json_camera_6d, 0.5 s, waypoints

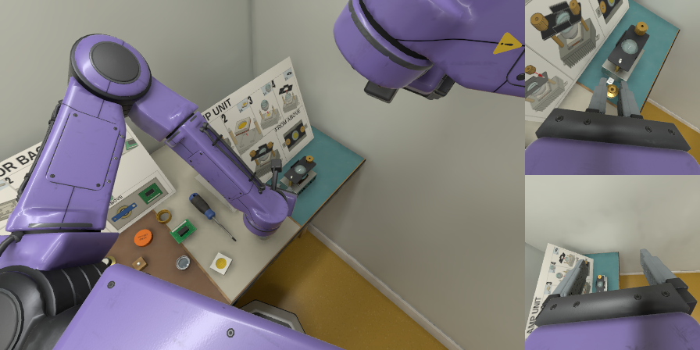R 201 -148 351, 48 -17 86, 79 51 -34, 94. L 58 46 676, 25 -14 96, 93 29 -20, 23. Base. Head 18 56. Camera 675, 0 -56 -83
{"right": {"position": [0.201, -0.148, 0.351], "rotation": [0.382, -0.842, -0.381, 0.787, 0.513, -0.342], "gripper": 0.094}, "left": {"position": [0.058, 0.046, 0.676], "rotation": [0.252, -0.945, -0.207, 0.934, 0.294, -0.204], "gripper": 0.023}, "base": [0.000, 0.000, 0.000], "head": [0.316, 0.976]}

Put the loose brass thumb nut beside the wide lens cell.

{"right": {"position": [0.201, -0.148, 0.351], "rotation": [0.382, -0.842, -0.381, 0.787, 0.512, -0.342], "gripper": 0.094}, "left": {"position": [0.022, 0.069, 0.588], "rotation": [-0.189, -0.842, 0.504, 0.982, -0.163, 0.097], "gripper": 0.013}, "base": [0.000, 0.000, 0.000], "head": [0.316, 0.976]}
